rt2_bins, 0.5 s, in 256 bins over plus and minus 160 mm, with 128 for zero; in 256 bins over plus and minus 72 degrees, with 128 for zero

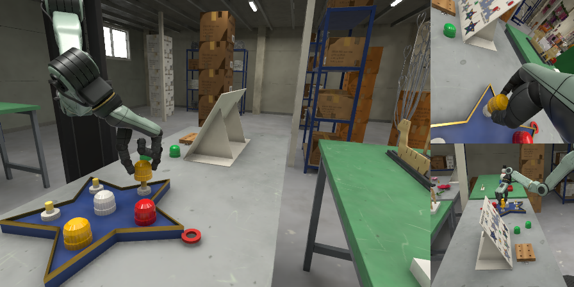R 616 219 99, 0 0 -100, -16 99 0, 22, tips 20 27 149, 20 84 150, 8 54 76, -14 52 68. Base. Camera 1209 192 330, -90 34 -28, 35 94 3

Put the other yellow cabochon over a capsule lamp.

0 128 128 104 128 128 128 239 128 128 128 128 128 128 128 128 128 128 128 128 128 128 128
